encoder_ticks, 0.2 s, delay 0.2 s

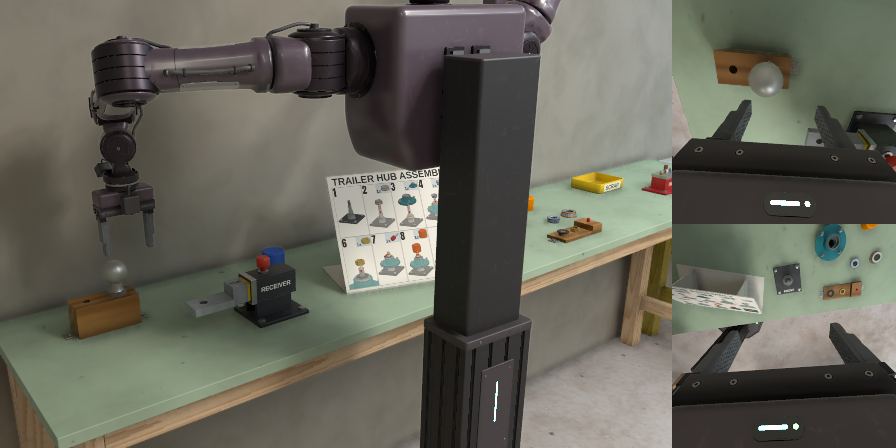R joints 5 144 -9 94 -84 54 90, 355 -499 539, 0 0 -100, 0 -100 0, 110. L joints 90 78 -108 92 -72 -1 108, 422 464 174, 0 0 -100, 7 -100 0, 78. Torso joints 872. Base. Camera -933 838 658, 80 -52 -31, -55 -84 0
2106,3691,1943,3119,1095,2661,3072,110,3072,2932,822,3098,1226,2042,3280,78,872,0,0,2048

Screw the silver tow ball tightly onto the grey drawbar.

2109,3689,1942,3122,1096,2659,3073,110,3056,2896,822,2995,1242,2067,3248,78,873,0,0,2048
